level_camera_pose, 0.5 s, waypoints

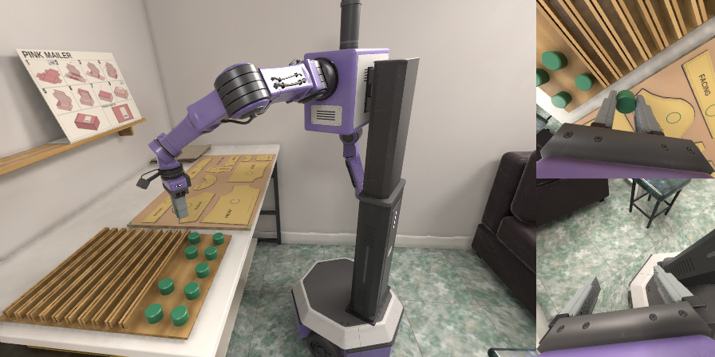R 555 820 1115, 42 75 -51, -59 -19 -78, 94. L -306 410 701, 0 100 0, -60 0 80, 33. Base. Camera 1286, -3 41 91, 100 7 0
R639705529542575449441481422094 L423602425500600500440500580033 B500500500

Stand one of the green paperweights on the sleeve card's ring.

L415605457500600500440500580023
